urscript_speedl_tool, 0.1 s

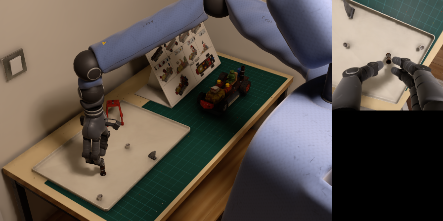R -233 1065 1194, 0 100 0, -30 0 -95, 20, tips 0 -22 177, 15 21 178, -15 20 178. Base. Camera 1151, -1 59 80, 100 1 0

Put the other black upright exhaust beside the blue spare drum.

speedl(in_tool([-0.003, -0.002, 0.046, 0.00, 0.00, 0.00]), a=5)
rq_move(223)
set_thumb([0.000, 0.000, 0.000])
set_index([0.000, 0.000, 0.000])
set_middle([0.000, 0.000, 0.000])
set_base([0.000, 0.000, 0.00])
